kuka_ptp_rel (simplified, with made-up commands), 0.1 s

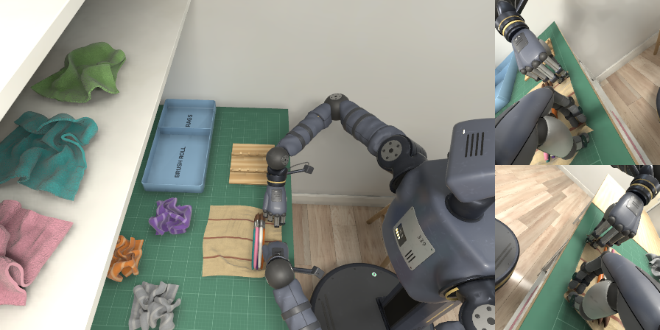R joints 39 73 -51 119 101 -59 -47, 398 -236 794, 0 3 -100, 17 98 3, 3, tips 16 41 122, 23 59 125, 6 58 124, -10 40 64, -22 39 58. L joints 62 19 -73 99 82 -66 -29, 425 -78 795, 0 -3 -100, 17 99 -3, 15, tips 15 -31 124, 24 -61 125, 6 -62 125, -10 -40 66, -21 -39 59. Torso joints 587. Base. Camera 581 355 1840, -8 -62 -78, -99 12 0

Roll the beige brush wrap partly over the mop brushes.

R: PTP_REL {A1 0.00, A2 -0.02, A3 0.00, A4 -0.06, A5 0.03, A6 -0.01, A7 -0.06}
R: GRIP(17.7)
R: SET_thumb({thumb_x -0.1, thumb_y -2.1, thumb_z -0.1})
L: PTP_REL {A1 0.01, A2 -0.07, A3 0.00, A4 -0.10, A5 0.02, A6 -0.01, A7 -0.03}
L: GRIP(13.6)
L: SET_thumb({thumb_x 0.0, thumb_y -2.3, thumb_z -0.3})
L: SET_index({index_x 0.0, index_y 1.6, index_z -0.5})
